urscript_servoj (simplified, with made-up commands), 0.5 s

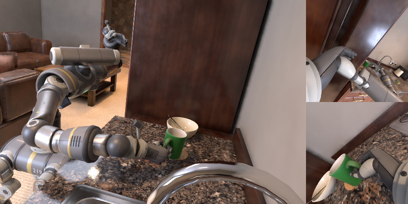R joints 103 67 -52 73 131 -44 35, 823 -375 89, 25 95 -20, 94 -29 -20, 0, tips 13 24 106, 18 28 86, 6 30 86, -10 24 68, -17 30 75. L joints 111 88 15 137 125 -68 112, 387 169 372, 16 -95 -26, -99 -15 -6, 81, tips 13 10 103, 18 -89 104, 3 -89 105, -11 -90 102, -24 -88 86. Torso joints 87. Camera 872 -1065 499, -17 92 -34, 97 22 13
right: servoj([1.7954, 1.1732, -0.9022, 1.2733, 2.2866, -0.7723, 0.6142])
right: rq_move(255)
right: set_thumb([0.013, 0.024, 0.106])
right: set_index([0.018, 0.028, 0.086])
right: set_middle([0.006, 0.030, 0.086])
right: set_ring([-0.010, 0.024, 0.068])
right: set_little([-0.017, 0.030, 0.075])
left: servoj([1.9339, 1.5296, 0.2602, 2.3937, 2.1791, -1.1781, 1.9561])
left: rq_move(0)
left: set_thumb([0.013, 0.010, 0.103])
left: set_index([0.018, -0.089, 0.104])
left: set_middle([0.003, -0.089, 0.105])
left: set_ring([-0.011, -0.090, 0.102])
left: set_little([-0.024, -0.088, 0.086])
set_torso([0.087])

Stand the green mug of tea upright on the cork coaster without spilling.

right: servoj([1.8229, 1.1430, -0.9808, 1.3677, 2.2334, -0.6611, 0.7221])
right: set_thumb([0.013, 0.030, 0.105])
right: set_index([0.012, 0.021, 0.078])
right: set_middle([0.003, 0.026, 0.077])
right: set_ring([-0.008, 0.033, 0.081])
right: set_little([-0.015, 0.031, 0.075])
left: servoj([1.9360, 1.5335, 0.2609, 2.3924, 2.1832, -1.1766, 1.9547])
